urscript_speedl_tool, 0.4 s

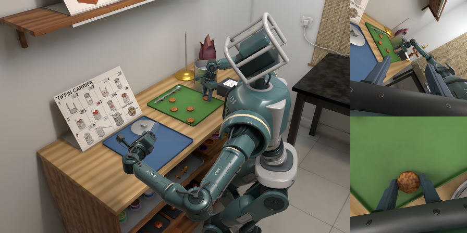R 164 1032 1678, -12 99 -7, -49 0 87, 42. L -122 804 1065, 28 0 96, 67 -71 -20, 68. Base. Camera 1050, -1 57 82, 100 3 0

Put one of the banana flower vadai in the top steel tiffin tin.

speedl(in_tool([0.004, 0.000, -0.030, 0.00, 0.00, 0.00]), a=5) # right
rq_move(165) # right
speedl(in_tool([0.000, 0.000, 0.000, 0.00, 0.00, 0.00]), a=5) # left
rq_move(98) # left
set_base([0.000, 0.000, 0.000])
